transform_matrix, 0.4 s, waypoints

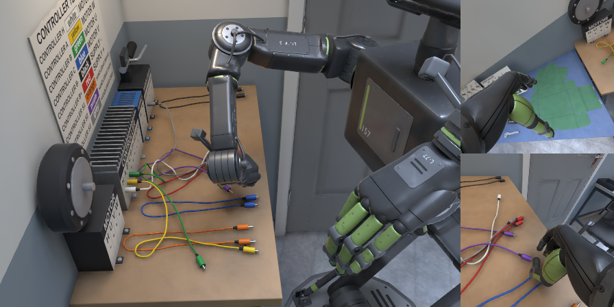R 386 -160 907, 21 -37 -90, -87 -49 0, 6, tips 17 32 106, 18 63 108, 7 43 74, -10 41 66, -21 39 60. L 329 335 1232, 0 0 -100, -100 0 0, 96, tips 15 12 123, 21 -106 124, 4 -106 125, -13 -107 122, -28 -104 102. Base. Camera 579 612 1634, -19 -76 -63, -96 26 -2
right matrix: 0.446 -0.870 0.208 0.386 -0.786 -0.492 -0.373 -0.160 0.428 0.003 -0.904 0.907; gripper: 0.006; thumb: 0.017 0.032 0.106; index: 0.018 0.063 0.108; middle: 0.007 0.043 0.074; ring: -0.010 0.041 0.066; little: -0.021 0.039 0.060
left matrix: 0.001 -1.000 -0.001 0.329 -1.000 -0.001 -0.003 0.335 0.003 0.001 -1.000 1.232; gripper: 0.096; thumb: 0.015 0.012 0.123; index: 0.021 -0.106 0.124; middle: 0.004 -0.106 0.125; ring: -0.013 -0.107 0.122; little: -0.028 -0.104 0.102
base: 0.000 0.000 0.000

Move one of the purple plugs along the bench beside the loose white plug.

right matrix: 0.412 -0.891 0.193 0.395 -0.806 -0.455 -0.378 -0.183 0.424 0.000 -0.906 0.871; gripper: 0.008; thumb: 0.018 0.030 0.106; index: 0.018 0.064 0.107
left matrix: 0.001 -1.000 -0.002 0.329 -1.000 -0.001 -0.003 0.334 0.003 0.002 -1.000 1.232
